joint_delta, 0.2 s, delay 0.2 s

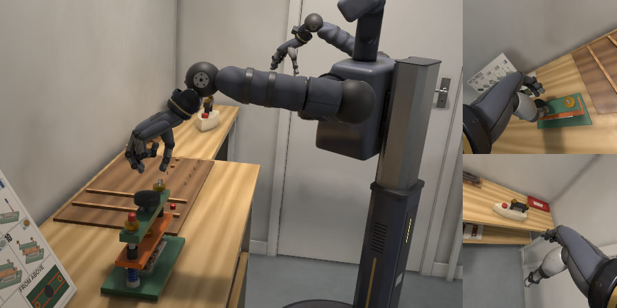R joints 90 65 -62 107 -105 88 -142, 539 -324 279, 0 0 -100, 100 1 0, 96, tips 15 -12 123, 21 106 124, 4 106 125, -13 107 122, -28 104 102. L joints 74 138 -72 101 94 -58 15, 176 718 226, -1 0 -100, -68 -73 0, 31, tips 15 -24 125, 24 -70 125, 6 -70 126, -10 -40 66, -22 -39 59. Torso joints 673. Base. Camera -587 1397 621, 59 -74 -33, -77 -64 6

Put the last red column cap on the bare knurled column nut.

L521497447640469560518501t500500500i500500500m500499500r500500500l500500500
